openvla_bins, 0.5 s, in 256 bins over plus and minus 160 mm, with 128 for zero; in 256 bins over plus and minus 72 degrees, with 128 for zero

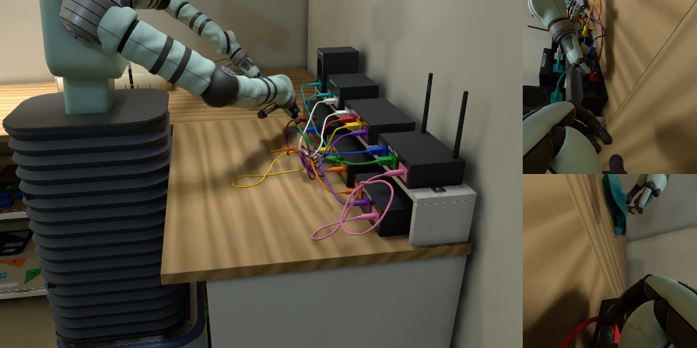R 117 -167 1530, 49 69 53, -1 -60 80, 0, tips 14 29 90, 16 41 90, 6 38 52. L 1 -300 1711, 47 63 62, -55 -34 76, 8, tips 14 -25 90, 15 -54 92, 6 -37 62. Base. Camera 531, -2 -90 -43

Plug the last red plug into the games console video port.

128 128 128 128 128 128 0 128 128 128 128 128 128 128 128 128 128 128 128 128 128 128 24 128 128 128 128 128 128 128 128 128 128 128 128
